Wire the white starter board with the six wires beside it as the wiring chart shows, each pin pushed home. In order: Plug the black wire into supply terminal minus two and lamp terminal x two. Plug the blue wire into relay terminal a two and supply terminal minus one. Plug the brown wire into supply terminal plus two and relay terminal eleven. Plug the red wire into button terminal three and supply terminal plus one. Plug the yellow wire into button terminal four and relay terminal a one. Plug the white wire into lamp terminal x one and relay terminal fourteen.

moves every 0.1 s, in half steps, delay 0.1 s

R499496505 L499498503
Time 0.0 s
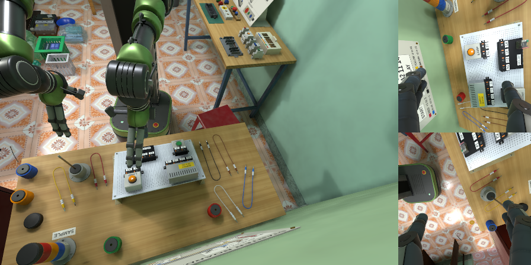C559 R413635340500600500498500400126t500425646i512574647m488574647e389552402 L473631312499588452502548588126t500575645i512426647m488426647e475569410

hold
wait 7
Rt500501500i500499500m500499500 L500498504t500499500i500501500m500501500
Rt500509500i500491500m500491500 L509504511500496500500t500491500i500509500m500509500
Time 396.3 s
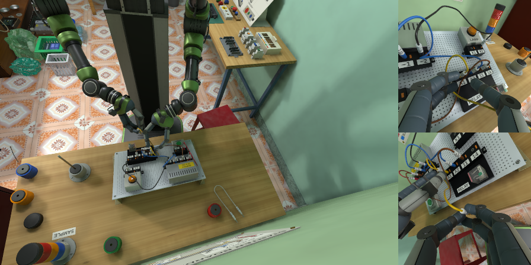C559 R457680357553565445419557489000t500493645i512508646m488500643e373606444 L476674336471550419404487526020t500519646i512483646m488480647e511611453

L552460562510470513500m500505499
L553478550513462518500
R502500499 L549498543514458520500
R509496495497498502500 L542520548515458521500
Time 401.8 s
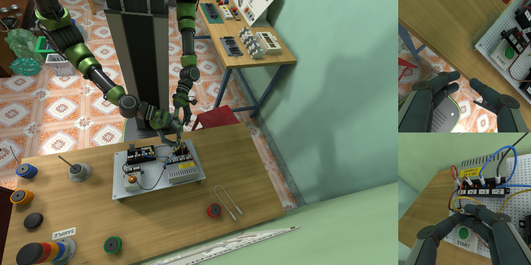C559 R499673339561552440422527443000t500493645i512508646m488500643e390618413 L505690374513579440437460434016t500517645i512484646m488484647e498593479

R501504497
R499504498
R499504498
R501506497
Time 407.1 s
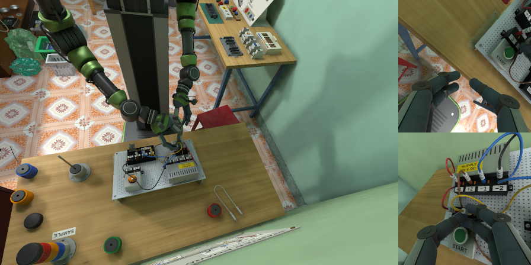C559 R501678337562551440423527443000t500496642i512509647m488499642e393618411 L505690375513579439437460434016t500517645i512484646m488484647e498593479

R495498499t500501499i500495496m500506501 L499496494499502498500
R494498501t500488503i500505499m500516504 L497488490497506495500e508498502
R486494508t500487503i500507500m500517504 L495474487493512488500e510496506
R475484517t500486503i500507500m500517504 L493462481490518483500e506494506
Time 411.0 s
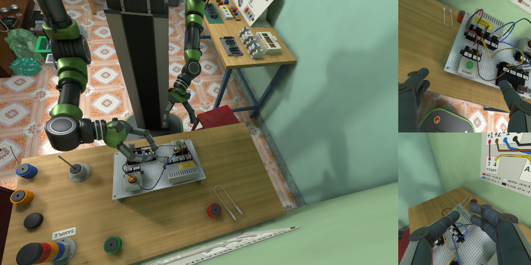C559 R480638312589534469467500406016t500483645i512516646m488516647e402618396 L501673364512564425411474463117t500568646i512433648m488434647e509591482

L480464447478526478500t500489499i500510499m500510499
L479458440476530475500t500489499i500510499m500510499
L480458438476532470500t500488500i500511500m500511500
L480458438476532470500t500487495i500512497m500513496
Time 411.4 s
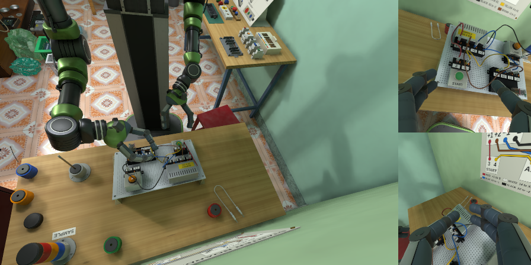C559 R480638312589534469467500406016t500483645i512516646m488516647e402618396 L499667356509555417405480477091t500554645i512446647m488446646e506594479

L484460440476532467500t500487491i500513493m500513492
L488462440476530467500t500486485i500513488m500513487
L493464440477528465500t500488488i500513486m500512487
L496464438477526465500t500488493i500511491m500511492
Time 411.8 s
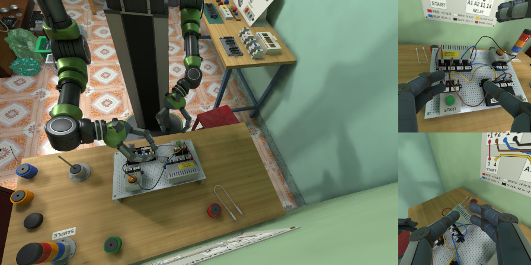C559 R480638312589534469467500406016t500483645i512516646m488516647e402618396 L495660346502541409400496497059t500538637i512462640m488463639e503598473

L500466437476526463500t500489497i500510495m500511496
L506464434474524464500t500489499i500509499m500510499
L509466432473520462500t500494500m500506500
L514464429473518462500t500494497i500505498m500505498
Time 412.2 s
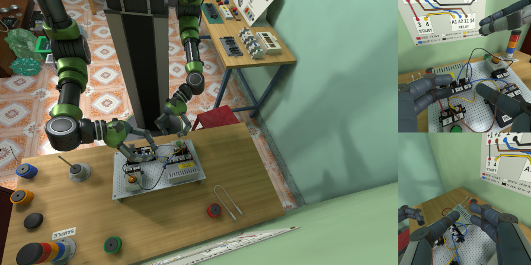C559 R480638312589534469467500406016t500483645i512516646m488516647e402618396 L495654335495529404402517510032t500524630i512475631m488476631e501604465

L518466427472516461500t500497500i500503500m500503500
L521464425472514461500t500496500i500505500m500505500
L524466421472512461500
L527466419471510459500t500498499i500502499m500502499
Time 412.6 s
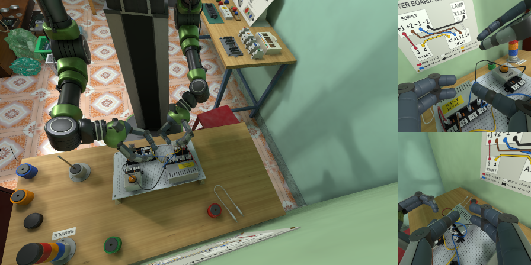C559 R480638312589534469467500406016t500483645i512516646m488516647e402618396 L497648322490515402410540515022t500519629i512480630m488481630e501609456

L529468418473508458500t500490495i500507497m500507497
L532472419475506457500t500500501i500502500m500501500
L536474419477506456500t500497499i500503499m500503499
L538480418478506455500t500505503i500499502m500498502
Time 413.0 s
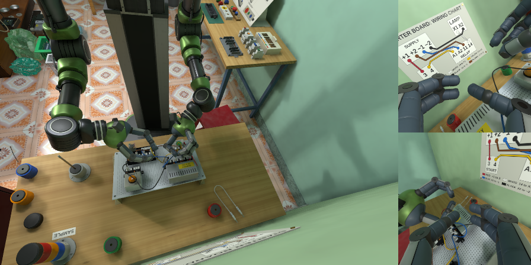C559 R480638312589534469467500406016t500483645i512516646m488516647e402618396 L502643309487501401423562511010t500513627i512485629m488486629e503614444

L540486419483506455500i500499501
L541492420484506453500
L546500424489506453500
L550508427492506451500
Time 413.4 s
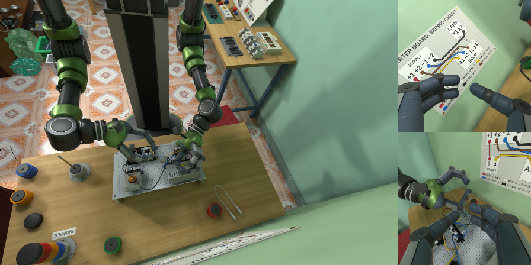C559 R480638312589534469467500406016t500483645i512516646m488516647e402618396 L508640295482494402441581505015t500517629i512485630m488484631e506617431

L555516431499506450500
L557524435503504450500
L561530441508504451500
L564538447513504451500
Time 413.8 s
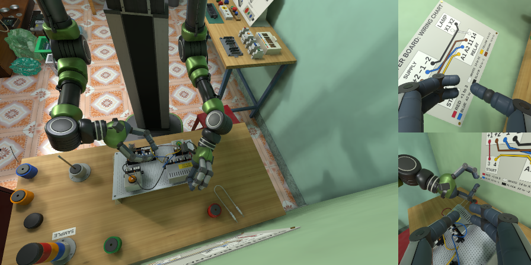C559 R480638312589534469467500406016t500483645i512516646m488516647e402618396 L516643283477496403466594504016t500517630i512484630m488484631e509619418

L568542454517506453500
L570548461519506454500
L574550468523504456500
L574554476528504456500
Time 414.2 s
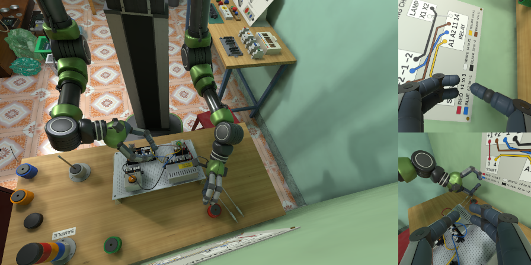C559 R480638312589534469467500406016t500483645i512516646m488516647e402618396 L527650274474510404493599512016t500517630i512484630m488484631e513618406

L575554482531502459500
L575554489532502460500
L574554496533502462500
L573554502533502462500
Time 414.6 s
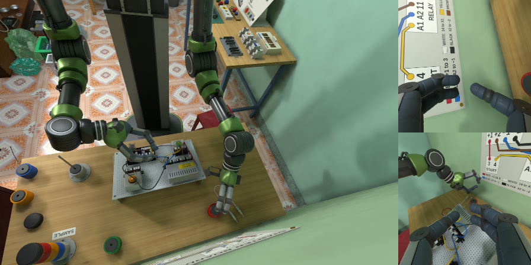C559 R480638312589534469467500406016t500483645i512516646m488516647e402618396 L540660270477531408517595527016t500517630i512484630m488484631e517617397

L571552507536502463500
L569550511537502464500
L564548514538502466500
L558546517538504466500
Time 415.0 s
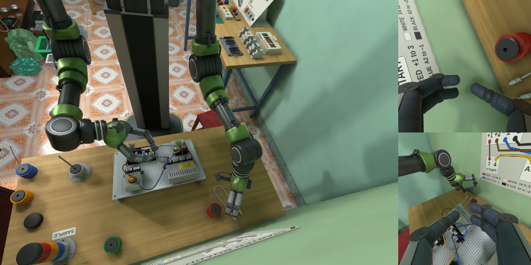C559 R480638312589534469467500406016t500483645i512516646m488516647e402618396 L552669271484552416537582544016t500517630i512484630m488484631e521614389

L553544520538504466500
L547540521538506466500
L540536521538506466500
L531532521539508468500
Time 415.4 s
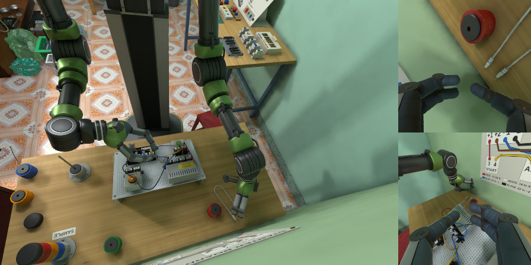C559 R480638312589534469467500406016t500483645i512516646m488516647e402618396 L562678273494571430552562558016t500517630i512484630m488484631e524611381

L523528519537508469500
L516526516536510470500
L510530513531510473500
L506540510524510477500
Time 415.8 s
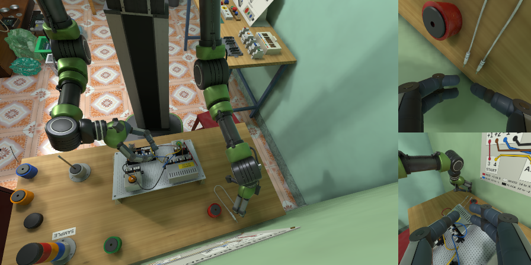C559 R480638312589534469467500406016t500483645i512516646m488516647e402618396 L567684277505584446565538566016t500517630i512484630m488484631e524608374

L502546508516506484500
L500544507510504489500
L499530503
hold
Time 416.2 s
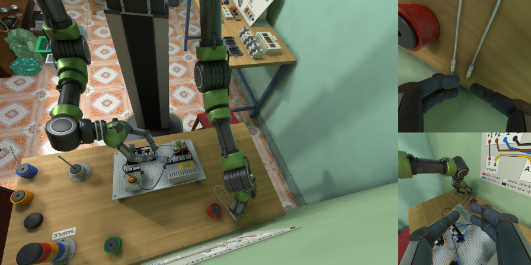C559 R480638312589534469467500406016t500483645i512516646m488516647e402618396 L568691278512589455571523566016t500517630i512484630m488484631e525605368

hold
hold
L499498503
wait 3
L498496504
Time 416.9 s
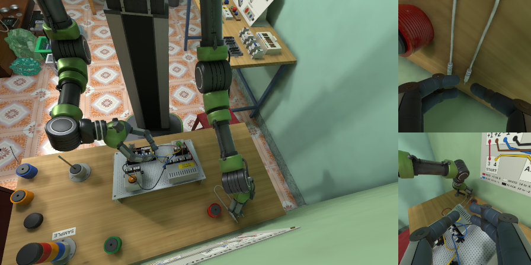C559 R480638312589534469467500406016t500483645i512516646m488516647e402618396 L568693278513589456571522566016t500517630i512484630m488484631e525604367

hold
L499496505
hold
hold
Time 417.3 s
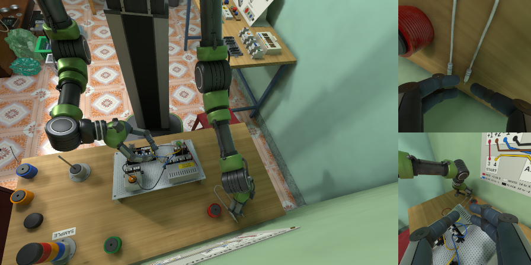C559 R480638312589534469467500406016t500483645i512516646m488516647e402618396 L568693279513589456571522566016t500517630i512484630m488484631e525604367

hold
L498498501
L498502501500502500500
L498506501500504500500
L498510501501504502500
L498512501501506502500
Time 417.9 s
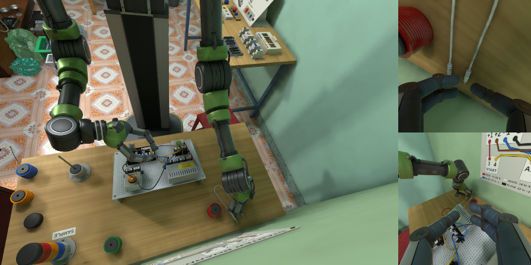C559 R480638312589534469467500406016t500483645i512516646m488516647e402618396 L568693279513589456572522566016t500517630i512484630m488484631e525604367

L498514501
L499514503
L499512503
L499510503
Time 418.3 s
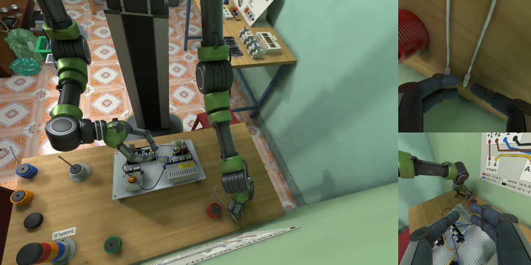C559 R480638312589534469467500406016t500483645i512516646m488516647e402618396 L568696278511589457573522564016t500517630i512484630m488484631e526603365

L499508503
L498506501
L498504501
L498504501
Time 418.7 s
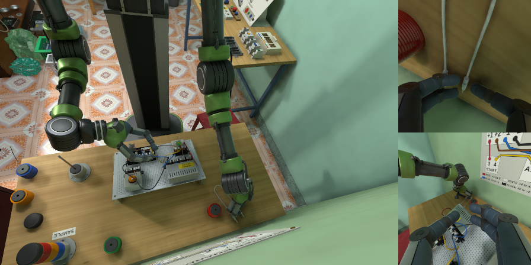C559 R480638312589534469467500406016t500483645i512516646m488516647e402618396 L568698278511589456573522564016t500517630i512484630m488484631e526602364

hold
L499498503
hold
hold
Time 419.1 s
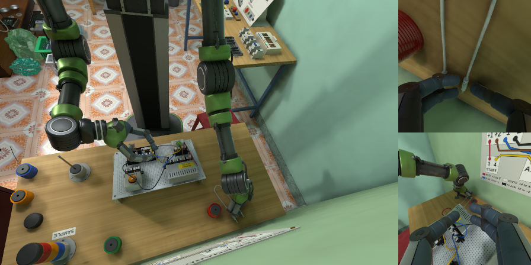C559 R480638312589534469467500406016t500483645i512516646m488516647e402618396 L568698278511589456573522564016t500517629i512484630m488484631e526601363

hold
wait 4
Lt500496501i500504501m500504500
Lt500495500i500505500m500505500
Lt500495500i500505500m500505500
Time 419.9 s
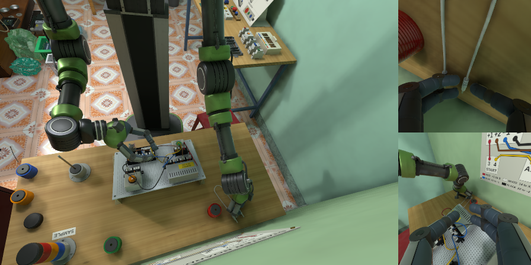C559 R480638312589534469467500406016t500483645i512516646m488516647e402618396 L568698278511589457573522564015t500516629i512485631m488485631e526601363

Lt500495500i500505500m500505500
Lt500495500i500505500m500505500
Lt500495500i500505500m500505500
Lt500495500i500505500m500505500
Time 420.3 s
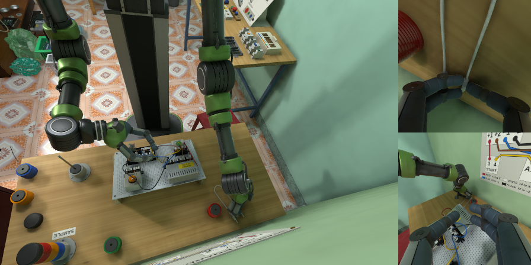C559 R480638312589534469467500406016t500483645i512516646m488516647e402618396 L568698278511589457573522564002t500510630i512491631m488491631e526601363

L498492504t500499499i500501499m500501499
L498486504t500499498i500501498
L498476501t500496498i500504498m500502499
L498468501
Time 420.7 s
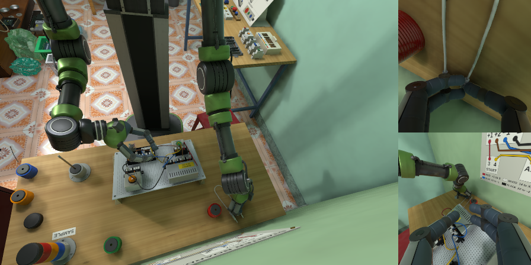C559 R480638312589534469467500406016t500483645i512516646m488516647e402618396 L568698279511589457573522564000t500508629i512492631m488494630e526602364

L498466501
L499466503t500497498i500505497
hold
L499486503i500506497
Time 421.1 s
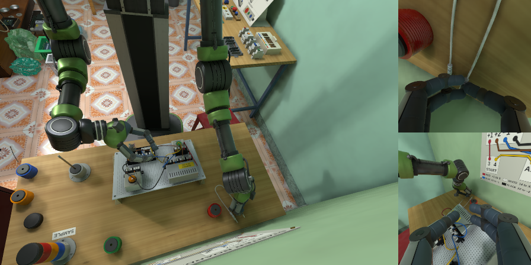C559 R480638312589534469467500406016t500483645i512516646m488516647e402618396 L568693278511589457573522564000t500507630i512492632m488496630e525604367

hold
hold
hold
L498484501498498501500
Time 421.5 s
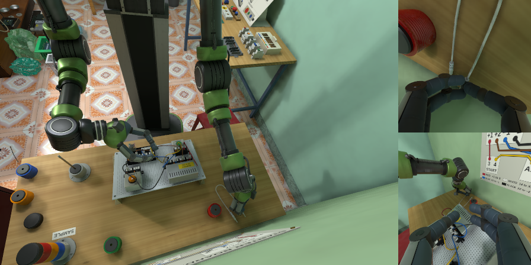C559 R480638312589534469467500406016t500483645i512516646m488516647e402618396 L568691279511589457573522564000t500508630i512492632m488496630e525605368

L500464500496498505500
L501432502491494512500
L502404503486492520500
L500382504481490527500
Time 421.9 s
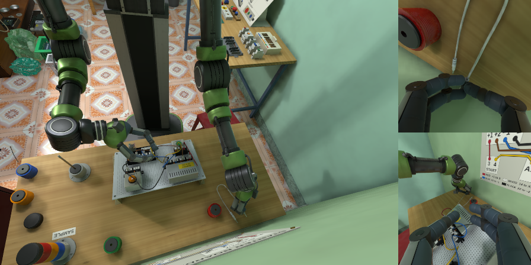C559 R480638312589534469467500406016t500483645i512516646m488516647e402618396 L568687278509589455572525565000t500508630i512492632m488496630e524606371

L500370504477490532500
L500366504475492536500t500496498m500501499
L502366503472492539500i500506497
L502368503472492539500
